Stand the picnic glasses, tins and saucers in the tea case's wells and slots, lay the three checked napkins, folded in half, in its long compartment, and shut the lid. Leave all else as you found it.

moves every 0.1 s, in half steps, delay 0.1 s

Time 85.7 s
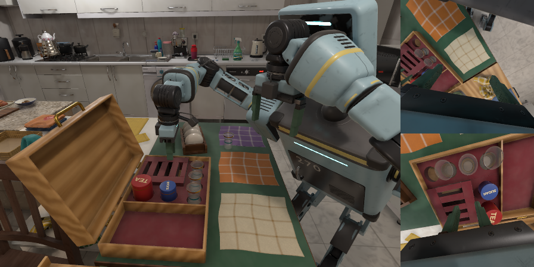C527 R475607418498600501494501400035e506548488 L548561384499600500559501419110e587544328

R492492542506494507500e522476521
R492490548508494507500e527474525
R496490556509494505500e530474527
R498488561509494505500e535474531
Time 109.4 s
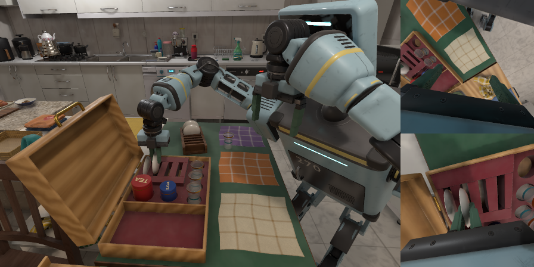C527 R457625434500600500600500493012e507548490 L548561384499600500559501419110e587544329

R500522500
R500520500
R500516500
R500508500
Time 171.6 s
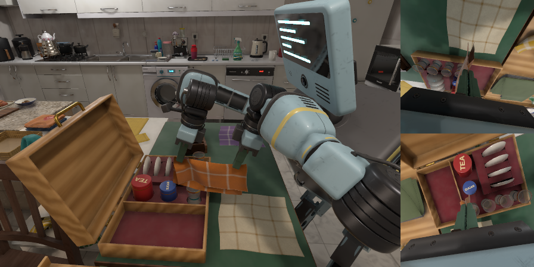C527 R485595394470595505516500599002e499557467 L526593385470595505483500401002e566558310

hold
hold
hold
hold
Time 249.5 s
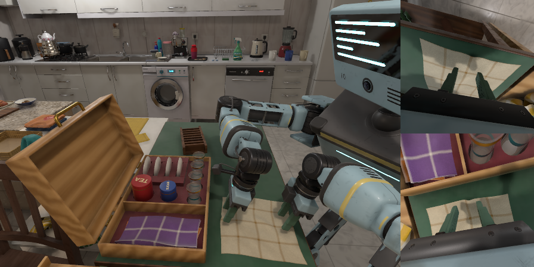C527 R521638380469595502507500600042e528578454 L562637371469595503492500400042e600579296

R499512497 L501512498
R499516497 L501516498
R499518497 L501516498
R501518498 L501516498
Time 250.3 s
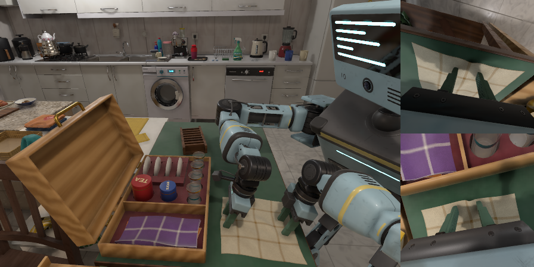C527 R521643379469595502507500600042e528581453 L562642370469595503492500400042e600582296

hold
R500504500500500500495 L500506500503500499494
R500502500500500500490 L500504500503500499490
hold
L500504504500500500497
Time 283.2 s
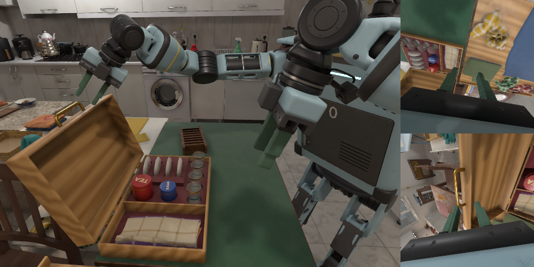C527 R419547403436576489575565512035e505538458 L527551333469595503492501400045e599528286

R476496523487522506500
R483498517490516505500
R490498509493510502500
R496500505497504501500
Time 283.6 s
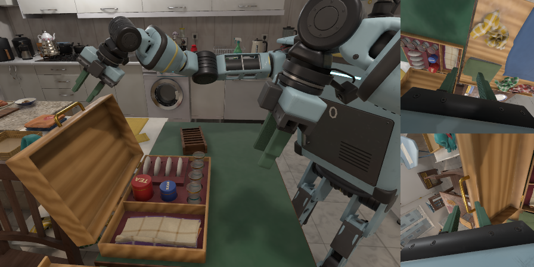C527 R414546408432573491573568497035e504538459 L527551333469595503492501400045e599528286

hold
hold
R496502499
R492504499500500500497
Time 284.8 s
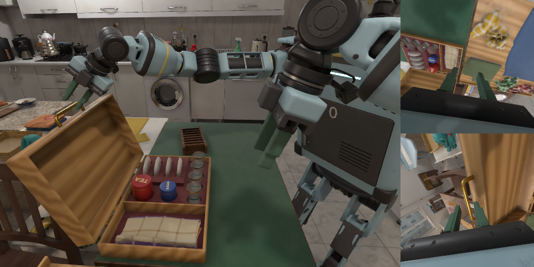C527 R405552407431572491573568494030e506535450 L527551333469595503492501400045e599528286

hold
R500502500
hold
hold
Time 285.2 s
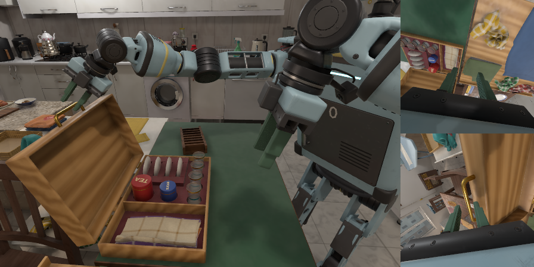C527 R404553407431572491573569494030e506534449 L527551333469595503492501400045e599528286

R497502501500500500497
R495504502499498502496
R493508502497498501500
R490512505497498501500
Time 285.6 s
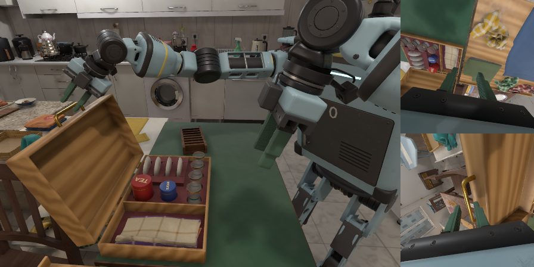C527 R403554407431572491572569495030e506535449 L527551333469595503492501400045e599528286

R487514506497496503496
R485516507496496505497
R485516507497496503500
R489516506497496503500
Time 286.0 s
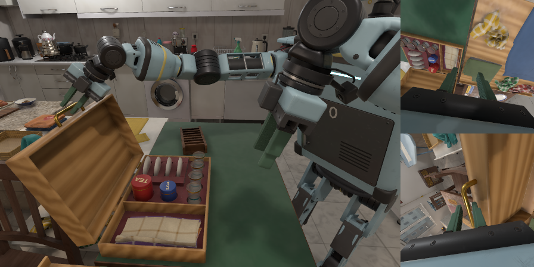C527 R400557408430570487571570495023e506536450 L527551333469595503492501400045e599528286

R492510503
R494506504497498501500
R498500499
hold
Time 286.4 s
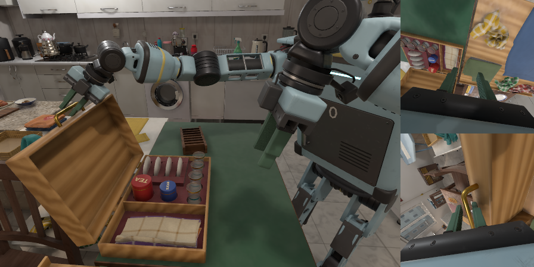C527 R399559409429569484570571495023e506537451 L527551333469595503492501400045e599528286

hold
hold
R500500500500500500496
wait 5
R500500500500500500496
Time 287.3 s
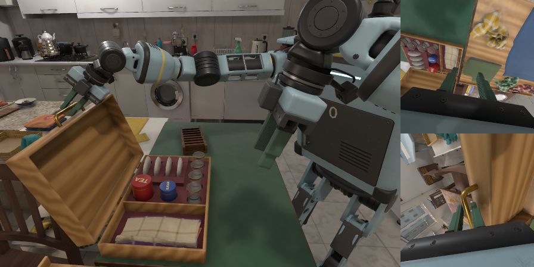C527 R399559409429569484570571495019e505538451 L527551333469595503492501400045e599528286

hold
R500500500500500500496
hold
R498498499500500500497
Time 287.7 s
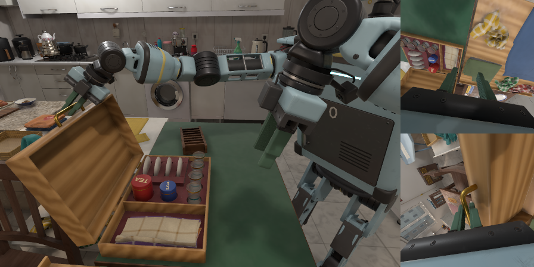C527 R399559409429569484570571495011e505538451 L527551333469595503492501400045e599528286

hold
hold
hold
R497496501502500501497
hold
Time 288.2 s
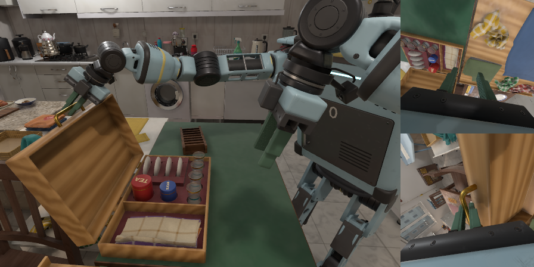C527 R399559409429569484571571494010e506538451 L527551333469595503492501400045e599528286

hold
R503494499
R509490499
R522486498
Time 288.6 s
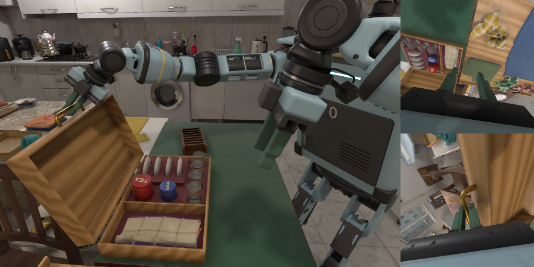C527 R399559409429569485571571494010e505538451 L526551333469595503492501400045e599528286

R533480498501500503500
R544478497e497518548
R550474498502500501500
R555476497502500501500
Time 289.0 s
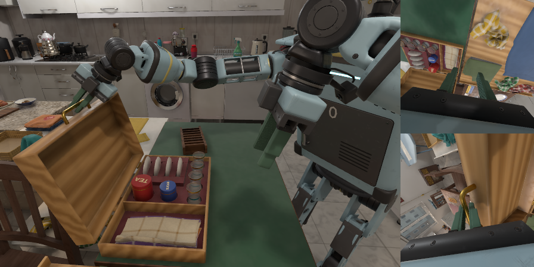C527 R407557408429569485570571494010e505543459 L526550333469595503492501400045e599528286

R555478497
R555480497503500503500
R555482497
R556484498502502501500
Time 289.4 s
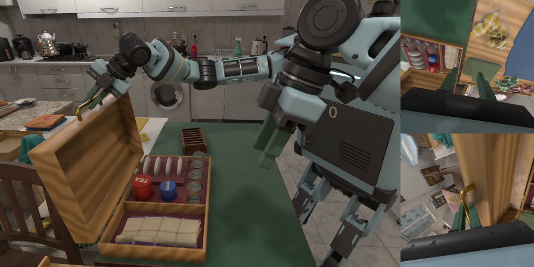C527 R419554407428568487569572494010e505547467 L526551333469595503492501400045e599528286

R556486498
R555490497502500501505
R555492497502500501500
R557494496502502501500
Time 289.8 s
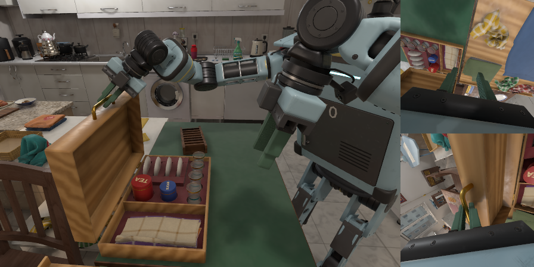C527 R429553407428568488569572494010e506549472 L526551333469595503492501400045e599528286

R557496496
R557500496502500501500
R557502496502500501500
R557504496502502501500
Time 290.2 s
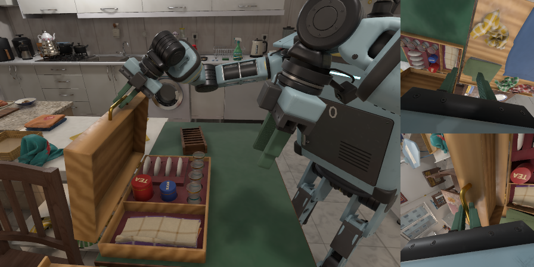C527 R442554406427567489568573494010e506552475 L526551333469595503492501400045e599528286

R555508497
R548508497
R539508498502500501500
R529508498
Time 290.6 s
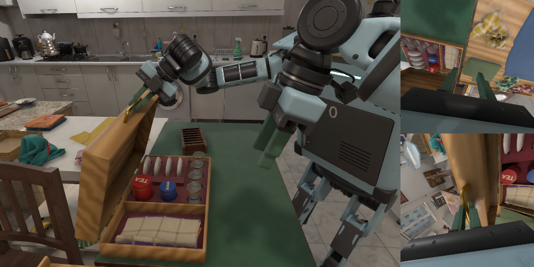C527 R452556405427567491568573495010e507554477 L526551333469595503492501400045e599528286

R520506499e499498502
R509504499501500498500e497496501
R503502499e498498499
hold
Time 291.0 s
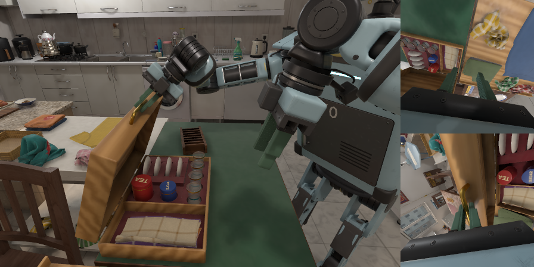C527 R456556405426567491567574495010e507555478 L527551333469595503492501400045e599528286

hold
R507504498
R515506499
R524510499
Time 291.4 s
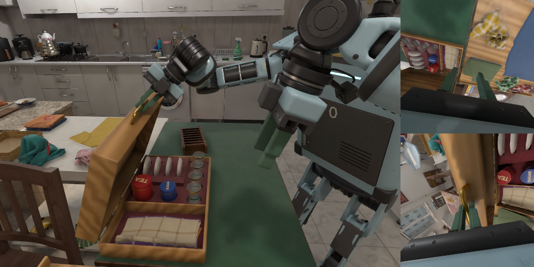C527 R457557405426567491568573495010e507555478 L527551333469595503492501400045e599528286

R531512497502502501500
R540518496
R549522495
R551526496502502501500
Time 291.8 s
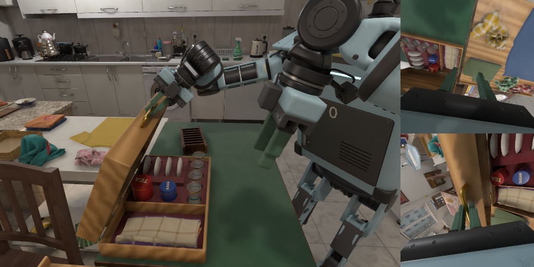C527 R465560404426567492567574495010e508557478 L527551333469595503492501400045e599528286

R549528495
R547530494
R546532496
R545534496502502501500
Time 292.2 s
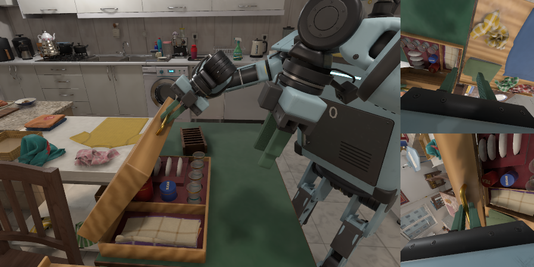C527 R475566404425566493567574495010e509561477 L527551333469595503492501400045e599528286

R545536496
R543536495e501506496
R541538494500502500500e495486502
R539538493502502501500e493478502
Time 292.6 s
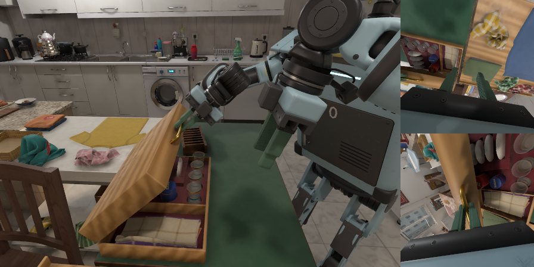C527 R484572403425566495566575495010e510565476 L527551333469595503492501400045e599528286

R539540493e494478498
R537542493e494482493
R537542493500500500500e493486491
R534544494500502500500e494490487
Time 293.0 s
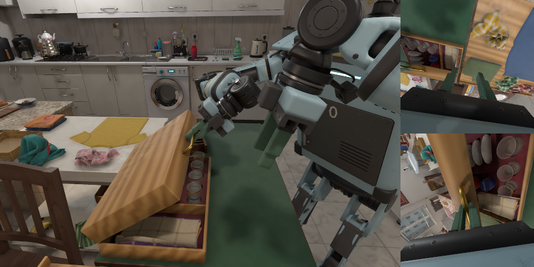C527 R494582403425566497566575495010e509560476 L527551333469595503492501400045e599528286

R533544493e498492484
R531544492499502502500e498496482
R530546494499500502500e499500480
R528548494500500500500e500506478
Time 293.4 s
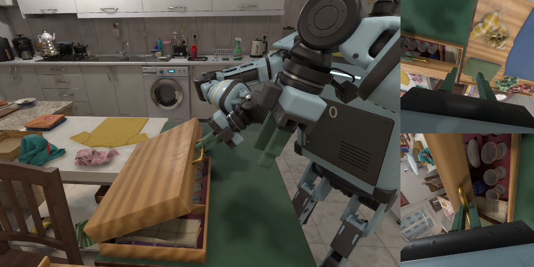C527 R500591402424565498565576495010e508559472 L527551333469595503492501400045e599528286

R528550494500502500500e502512477
R524548492e504514478
R524550494499500502500e505520481
R522550493499500502500e509528482
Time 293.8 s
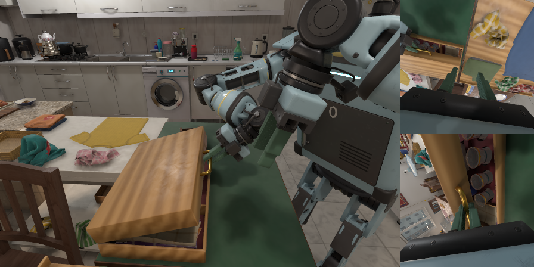C527 R506603402424565500565576495010e508561468 L527550333469595503492501400045e599528286

R519550495500502500500e510530485 L501500498
R517544494e511524487
R513538494500500500500
R510526495
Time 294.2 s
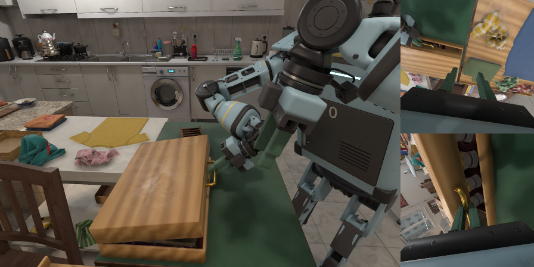C527 R510612402424565501564576495010e510567465 L527551333469595503492501400045e599528286

R507518494
R504508495
hold
hold
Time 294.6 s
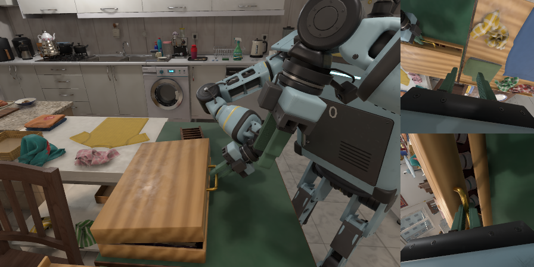C527 R511617402424564502564576496010e511569464 L527551333469595503492501400045e599528286

R502500494
R504502495
R504506495
R504508495
R506512496
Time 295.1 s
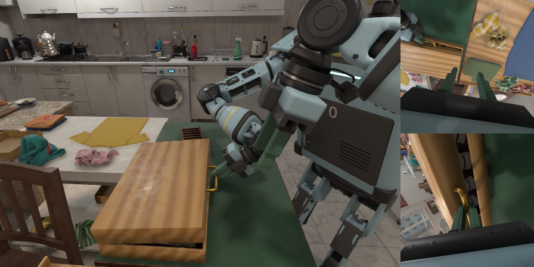C527 R511618402424564502564576496010e511570464 L527551333469595503492501400045e599528286

R506514496500502500500
R506516496
R506516496
R506516496
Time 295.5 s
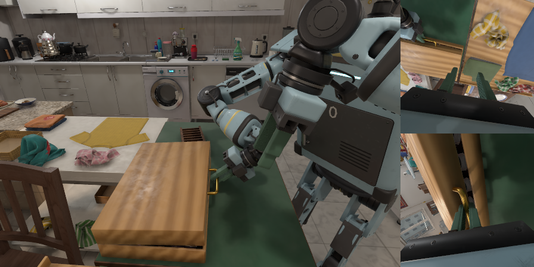C527 R512621402423564503564577495010e512572464 L527551333469595503492501400045e599528286

R506516496
R506516496
R504516495499500502500
R504514495
